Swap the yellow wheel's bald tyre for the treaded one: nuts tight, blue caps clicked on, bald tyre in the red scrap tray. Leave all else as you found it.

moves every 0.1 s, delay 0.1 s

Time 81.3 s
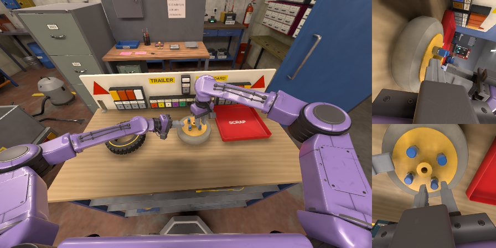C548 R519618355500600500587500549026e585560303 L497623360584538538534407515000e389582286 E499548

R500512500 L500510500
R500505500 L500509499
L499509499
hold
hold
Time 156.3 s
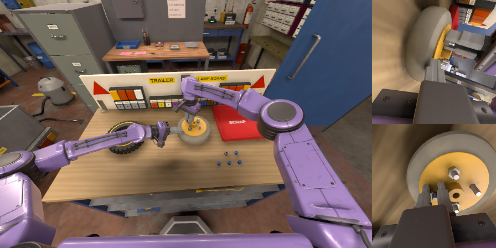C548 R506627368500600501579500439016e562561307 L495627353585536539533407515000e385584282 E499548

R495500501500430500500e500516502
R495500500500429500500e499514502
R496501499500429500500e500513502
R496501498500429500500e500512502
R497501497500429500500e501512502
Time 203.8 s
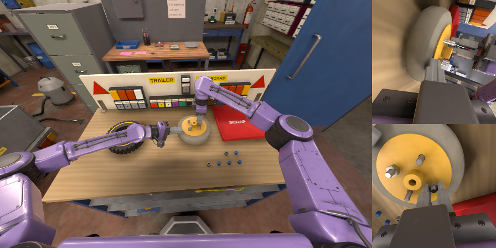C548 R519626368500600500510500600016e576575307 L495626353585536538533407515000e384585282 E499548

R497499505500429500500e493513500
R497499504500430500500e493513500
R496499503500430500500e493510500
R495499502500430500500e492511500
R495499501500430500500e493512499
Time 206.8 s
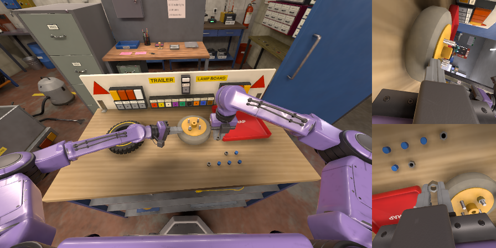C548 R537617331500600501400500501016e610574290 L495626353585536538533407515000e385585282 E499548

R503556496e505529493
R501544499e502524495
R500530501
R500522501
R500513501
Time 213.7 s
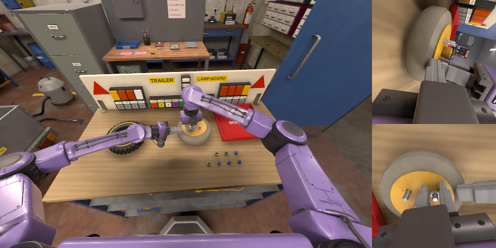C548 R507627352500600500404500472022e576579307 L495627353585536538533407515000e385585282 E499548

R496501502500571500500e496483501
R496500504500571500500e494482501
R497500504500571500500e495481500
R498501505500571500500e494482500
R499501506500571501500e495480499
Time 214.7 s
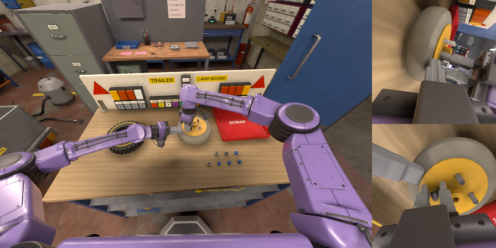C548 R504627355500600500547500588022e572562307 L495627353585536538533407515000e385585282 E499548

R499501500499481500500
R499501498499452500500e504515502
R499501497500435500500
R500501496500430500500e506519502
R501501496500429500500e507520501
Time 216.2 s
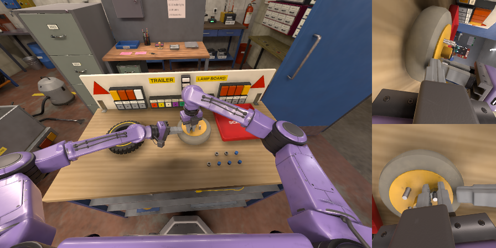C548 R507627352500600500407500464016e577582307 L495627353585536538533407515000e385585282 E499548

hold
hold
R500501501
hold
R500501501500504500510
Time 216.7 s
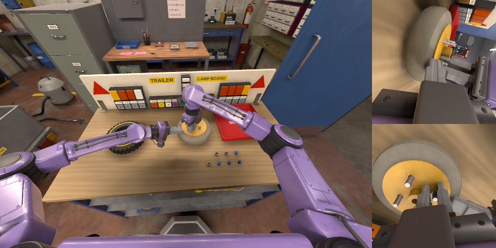C548 R507627353500600500436500423016e576585306 L495627353585536538533407515000e385585282 E499548

R499501500500525500506e500494501
R498501499500548500500
R497500499500565500500e500483502
R496500500500570500500
R495500501500571500500e497481502
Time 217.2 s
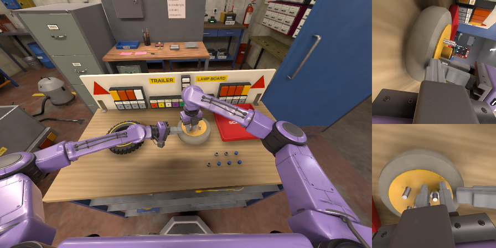C548 R507627352500600500404500472022e577581307 L495627353585536538533407515000e385585282 E499548

R496501502500571500500e498483501
R496501502499571500500e495484501
R497500503499571500500e494481501
R497500504500571500500
R498500506500571500500e494481500
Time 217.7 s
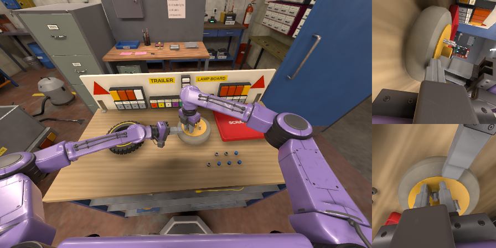C548 R505627352500600500433500575022e575573307 L495627353585536538533407515000e385585282 E499548

R499500506500570500500e495483499
R500501505500570500500e495485499
R501501505500571500500e495481498
R501501505500567500500e496482497
R501500504500546500500
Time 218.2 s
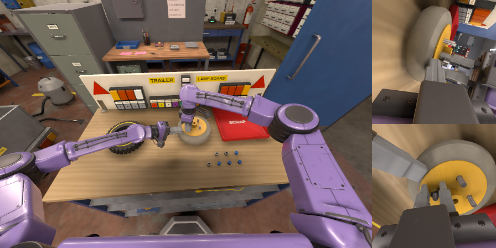C548 R504627354500600500538500592022e573564307 L495627353585536539533407515000e385585282 E499548

R501500502500518500478
R500500500500481501500
R499501498500452500500e504513502
R499501497500435500500
R500501496500429500500e506520502
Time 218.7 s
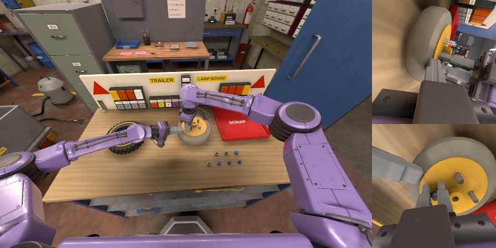C548 R504627354500600500531500595016e573562307 L495627353585536538533407515000e385585282 E499548

R501501496500429500500e506522502
R502501497500429500500e507523501
R503501497500429500500
R503501498499429500500e504518500
R504501499499429500500
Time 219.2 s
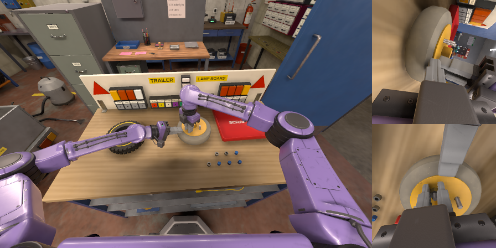C548 R505627352500600500427500569016e575571307 L495627353585536538533407515000e385585282 E499548

R504501499500429500500e504520499
R505501501500429500500e502522499
R505501501500429500500e501522499
R504501503500430500500e500520498
R504501503500434500500e500517498
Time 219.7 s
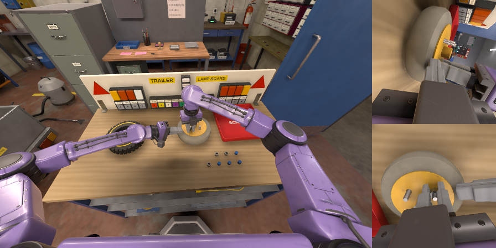C548 R507627352500600500407500464016e577580307 L495627353585536538533407515000e385585282 E499548

R502501503500454500500e498512499
R501501502500481500510
R499501500500519500506
R498501500500548500500e502487501
R497501499500566500500
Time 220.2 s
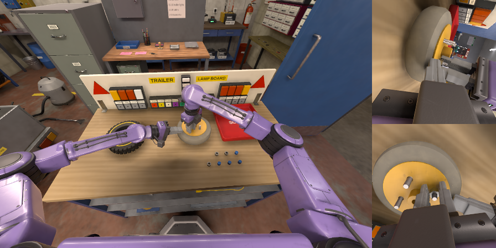C548 R507627352500600500430500428022e576584307 L495626353585536538533407515000e385585282 E499548

R496501500500570500500e500483501
R496500501500571500500e499483501
R495500502500571500500e498484501
R496500502500571500500e496482501
R496500503500571500500e496480500
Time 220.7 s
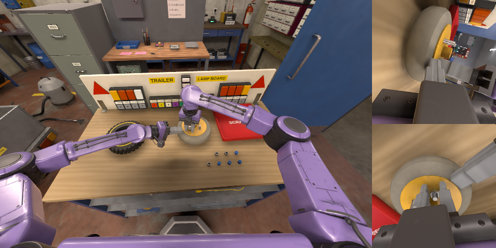C548 R505627352500600500408500538022e576576307 L495627353585536539533407515000e385585282 E499548

R497501504500571500500e495481500
R498501505500571500500e494482500
R499500506500571501500e496482499
R500500506500570501500e495481499
R501501505500570501500e496480498
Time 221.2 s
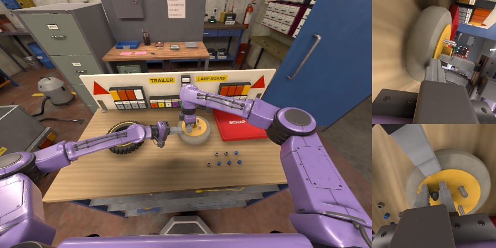C548 R504627354500600500495500600022e574568307 L495627353585536539533407515000e385585282 E499548

R502501505500566500500e494481498
R502500504500546500500e497487498
R501500502499518500478
R499500500499481500500
R499501498500452500500e504514502
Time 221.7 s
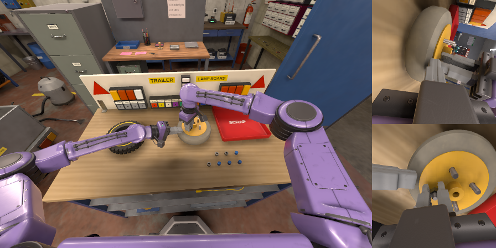C548 R505627355500600500561500580016e572561306 L495627353585536539533407515000e385585282 E499548

R499501497500435500500
R500501497500430500500e506520502
R501501496500429500500
R501501497500429500500e506521501
R502501497500429500500
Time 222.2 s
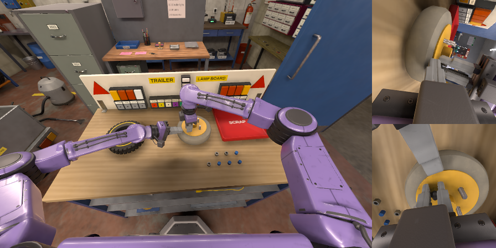C548 R504626353500600501464500593016e574567307 L495627353585536538533407515000e385585282 E499548

R503501498499429500500e505522500
R504501498499429500500
R504501499500429500500e504521499
R504501500500430500500e502521499
R504501501500430500500e502521498
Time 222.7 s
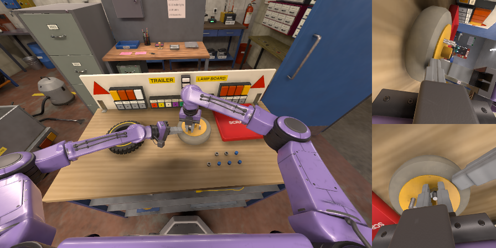C548 R506626352500600500402500519016e576576307 L495627353585536538533407515000e385585282 E499548

R504501502500429500500e499519499
R504501503500433500500e498517499
R502501502500454500500e498512499
R501501502500478500500
hold
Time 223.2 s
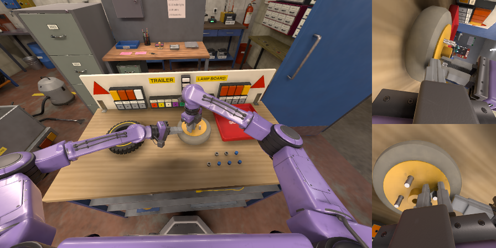C548 R507626352500600500432500426016e576584306 L495627353585536538533407515000e385585282 E499548

hold
hold
R499501500500525500510
R498501499500550500506e503486501
R497501499500567500500e501483502
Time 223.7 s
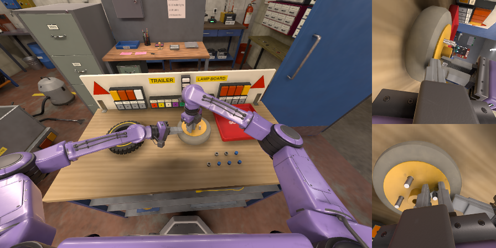C548 R507627352499600500425500434026e576584307 L495627353585536538533407515000e385585282 E499548

R497501500500570500500
R496501501500571500500e499482501
R495500501500571500500e497483502
R496500502500571500500e496483501
R496500503499571500500e494481501
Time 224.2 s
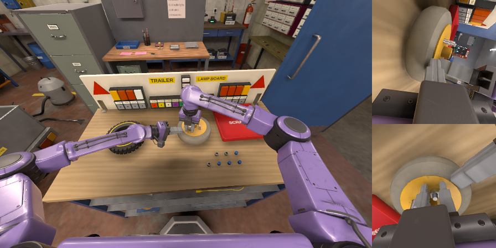C548 R505627352500600501408500538022e576576307 L495627353585536539533407515000e385585282 E499548

R497500505499571500500e494480500
R498501505500571500500e494482500
R499501506500571500500e495482499
R500500505500570500500e496481498
R501500505500570500500e495480498
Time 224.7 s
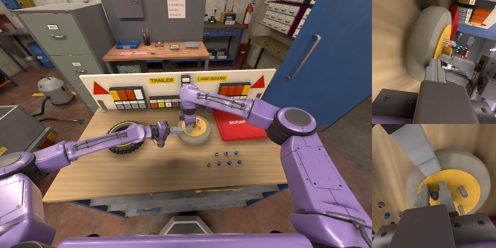C548 R504627353500600500484500599022e574567307 L495627353585536539533407515000e385585282 E499548

R502500505500567500500e495482498
R501501504500546500500
R500501502500518501478
R499501500500481500500
R499501498499452500500e504512501
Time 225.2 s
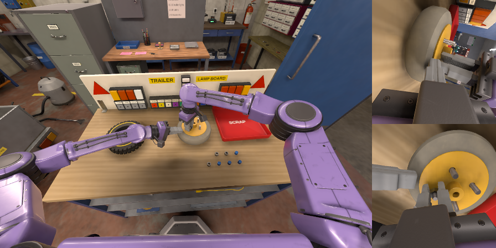C548 R505627355500600500561500579016e572561306 L495627353585536538533407515000e385585282 E499548

R499501497499435500500
R500501496500430500500e507521502
R501501496500429500500e508522501
R502501497500429500500e506520501
R503501497500429500500e505520501
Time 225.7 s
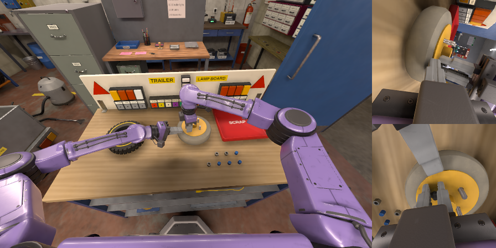C548 R504627353500600500465500594016e574568307 L495627353585536538533407515000e385585282 E499548

R503501498500429500500
R504501499500429500500e504519500
R504501500500429500500e503521499
R505501501500429500500e503520499
R504500502500430500500e501518499
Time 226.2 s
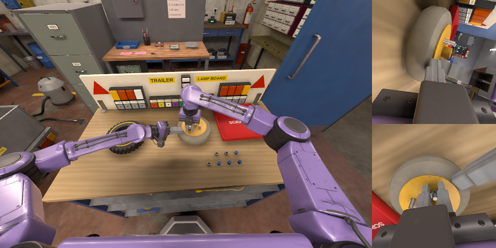C548 R506626352500600500402500519016e576576307 L495626353585536539533407515000e385585282 E499548

R504500503500430500500e499519499
R504500503500433500500e498518499
R502500503500454500500e497514499
R501501502500482500510
R499501500500519500506
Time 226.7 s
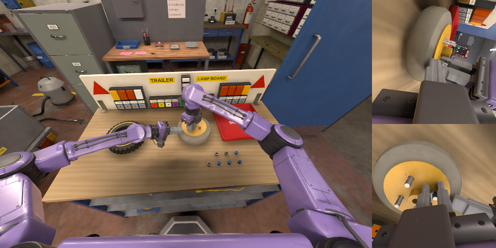C548 R507626352500600500433500426016e576584306 L495626353585536538533407515000e385585282 E499548

R497501499500548500500
R497500499500565500500e501481502
R496500500500570500500
R496500501500571500500e499482501
R496501502499571500500e497483502
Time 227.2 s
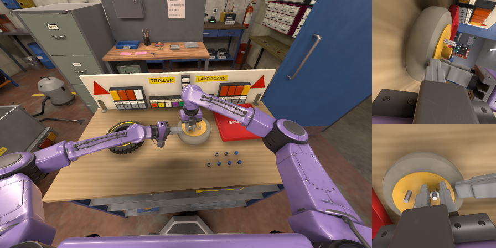C548 R506626352500600501400500494022e577579307 L495627353585536538533407515000e385585282 E499548

R496501503499571500500e495484501
R496501503500571500500e496482500
R497501504500571500500e495479500
R499501505500571500500e496480499
R499499506500571500500e494480499
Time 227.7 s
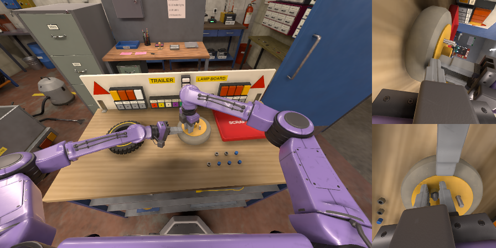C548 R504627353500600500452500588022e575571307 L495627353585536539533407515000e385585282 E499548

R499500505500570500500e494483499
R500500505500570500500e495482498
R502501505500567501500e496482498
R502500504500546500500e497488498
R501500502500518500478
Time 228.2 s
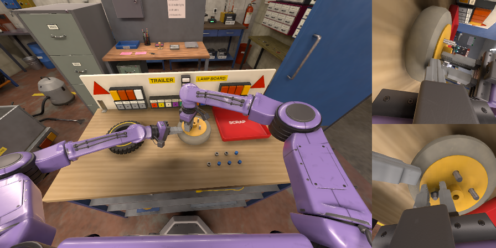C548 R504626355500600500555500583022e572562307 L495627353585536539533407515000e385585282 E499548

R499501500499481500500
R499501498499452500500e503512502
R499501497500435500500
R500501496500430500500e507520502
R501501496500429500500e506522502
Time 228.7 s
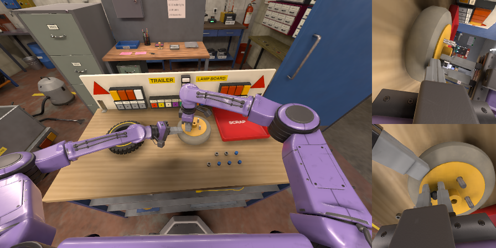C548 R504626354500600500509500600016e573564307 L495627353585536538533407515000e385585282 E499548

R501501497499429500500e505522501
R502501497499429500500
R503501498500429500500e505518500
R504501498500429500500
R504501499500429500500e504522499
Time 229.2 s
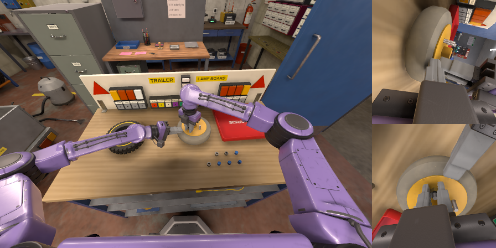C548 R505626352500600500414500551016e575572307 L495626353585536539533407515000e385585282 E499548

R504501500500429500500e503520499
R504501501500429500500e500522499
R504501502500430500500e499520499
R504501503500434500500e498518499
R502501502500454500500e498513499
